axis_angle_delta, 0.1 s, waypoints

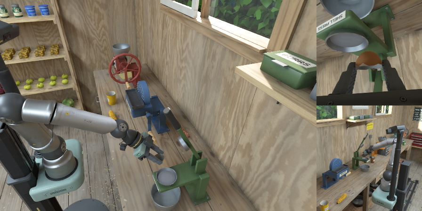R 499 -268 1106, 66 -33 -67, 45 89 1, 43. Camera 296 -800 1797, 28 76 -59, 94 -34 0

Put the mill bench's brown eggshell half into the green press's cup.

position: -0.1 -3.2 -2.0; rotation: -0.26 -0.32 0.91 3.8; gripper: 4.0
